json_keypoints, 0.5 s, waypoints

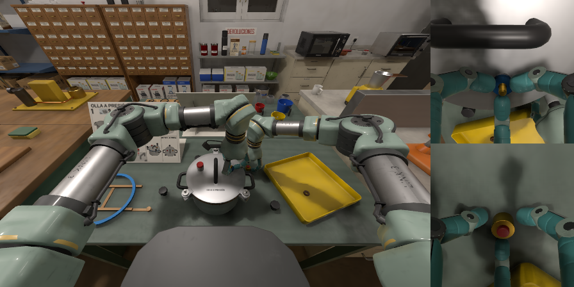R 549 -160 18, -1 0 -100, 50 -87 0, 36, tips 0 -26 146, 23 13 146, -23 13 147. L 446 -62 141, 0 0 -100, 87 50 0, 17, tips 0 17 133, 15 -8 133, -14 -8 133. Base. Head 0 42. Camera 110 -1 576, 74 0 -68, 0 -100 0
{"right": {"points": [549.4, -160.2, 138.4, 534.7, -135.6, 18.5, 562.8, -184.5, 18.3], "thumb": [0.0, -26.1, 146.4], "index": [22.6, 13.0, 146.5], "middle": [-23.0, 13.2, 146.6]}, "left": {"points": [446.4, -61.6, 261.1, 462.3, -52.4, 141.1, 430.0, -71.1, 141.1], "thumb": [0.0, 17.3, 132.6], "index": [14.7, -8.2, 132.8], "middle": [-13.5, -8.1, 132.9]}, "base": [0.0, 0.0, 0.000], "head": [0.000, 0.738]}

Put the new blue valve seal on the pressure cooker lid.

{"right": {"points": [549.5, -159.9, 138.5, 537.4, -139.8, 18.6, 560.3, -179.7, 18.4], "thumb": [0.0, -20.7, 146.4], "index": [18.5, 10.7, 146.6], "middle": [-18.4, 10.8, 146.7]}, "left": {"points": [446.9, -61.6, 260.9, 463.5, -50.7, 140.8, 429.5, -72.5, 140.9], "thumb": [0.0, 19.5, 132.8], "index": [16.6, -9.2, 132.8], "middle": [-15.7, -9.0, 132.9]}, "base": [-0.1, 0.1, 0.000], "head": [-0.001, 0.739]}
